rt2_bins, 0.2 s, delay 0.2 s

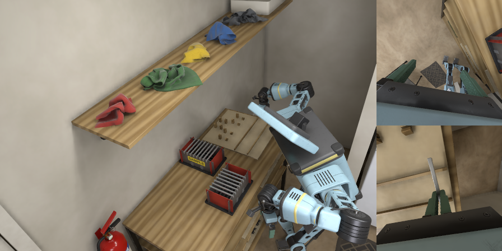R 48 -703 894, 0 -2 -100, -66 -76 1, 7. L 364 318 1085, 0 0 -100, 0 -100 0, 110. Base. Camera 643 1025 2275, 0 -79 -62, -98 11 -14

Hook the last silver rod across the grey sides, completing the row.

0 155 155 134 130 129 128 255 128 128 128 128 128 128 0 128 128 128
